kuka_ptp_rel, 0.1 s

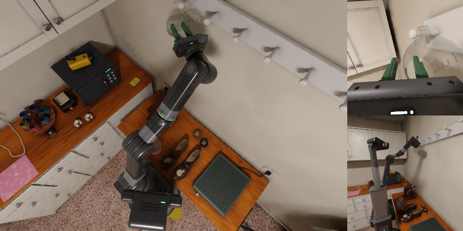R joints 92 26 20 81 71 141, 236 -565 945, 92 -36 12, -35 -93 -10, 35. Torso joints 540. Camera -160 -112 1450, 27 -30 -92, -73 -69 1

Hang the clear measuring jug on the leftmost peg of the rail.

GRIP(44.0)
